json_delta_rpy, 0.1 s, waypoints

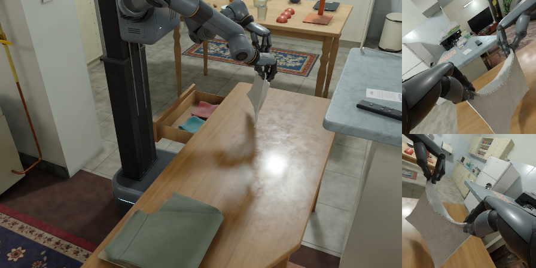R 586 -82 989, 5 29 -96, 67 70 25, 0, tips 17 41 124, 24 53 126, 6 53 126, -13 47 121. L 523 109 1002, 22 -15 -96, -96 12 -24, 0, tips 13 -40 124, 24 -52 125, 6 -53 126, -13 -47 121. Base. Camera 872 -1447 1657, -32 76 -57, 93 37 -1

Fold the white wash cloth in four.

{"right": {"position": {"x": 0.8, "y": -0.4, "z": 5.4}, "rotation": {"roll": -2.4, "pitch": -0.5, "yaw": 1.5}, "thumb": {"thumb_x": 5.2, "thumb_y": 33.6, "thumb_z": -17.6}, "index": {"index_x": -2.0, "index_y": -21.6, "index_z": -10.2}, "middle": {"middle_x": 0.0, "middle_y": -12.4, "middle_z": -6.8}, "ring": {"ring_x": -0.5, "ring_y": -0.1, "ring_z": 0.0}}, "left": {"position": {"x": -4.9, "y": 1.2, "z": -3.5}, "rotation": {"roll": -0.4, "pitch": 0.0, "yaw": -1.9}, "thumb": {"thumb_x": 8.5, "thumb_y": -37.0, "thumb_z": -18.9}, "index": {"index_x": -1.7, "index_y": 22.3, "index_z": -10.1}, "middle": {"middle_x": 0.0, "middle_y": 12.9, "middle_z": -6.7}, "ring": {"ring_x": -0.5, "ring_y": -0.6, "ring_z": 0.0}}, "base": {"forward": 0.1, "left": 0.0, "turn_left": 0.0}}
